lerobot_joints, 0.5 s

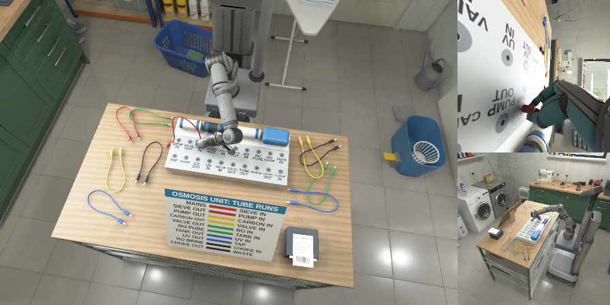R joints 11 34 31 85 -60 98 76, 468 -52 60, -53 -31 -79, 50 -87 1, 0, tips 7 33 103, 14 50 105, 5 37 53. Torso joints 467. Base. Camera 1072 141 1191, -45 -5 -89, -15 99 2
{"j1.pos": 10.7, "j2.pos": 33.8, "j3.pos": 30.8, "j4.pos": 84.6, "j5.pos": -59.8, "j6.pos": 97.7, "j7.pos": 76.4, "grip.pos": 0, "thumb_x.pos": 7.3, "thumb_y.pos": 33.3, "thumb_z.pos": 102.7, "index_x.pos": 13.5, "index_y.pos": 49.6, "index_z.pos": 104.7, "middle_x.pos": 5.5, "middle_y.pos": 37.5, "middle_z.pos": 52.8, "t1.pos": 466.6, "forward.pos": 0.0, "left.pos": 0.0, "turn_left.pos": 0.0}

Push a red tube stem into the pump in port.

{"j1.pos": 10.5, "j2.pos": 34.1, "j3.pos": 30.9, "j4.pos": 83.8, "j5.pos": -59.6, "j6.pos": 97.8, "j7.pos": 75.8, "grip.pos": 0, "thumb_x.pos": 15.7, "thumb_y.pos": 57.1, "thumb_z.pos": 91.2, "index_x.pos": 18.8, "index_y.pos": 22.5, "index_z.pos": 90.7, "middle_x.pos": 5.4, "middle_y.pos": 37.5, "middle_z.pos": 53.0, "t1.pos": 466.3, "forward.pos": 0.0, "left.pos": 0.0, "turn_left.pos": 0.0}
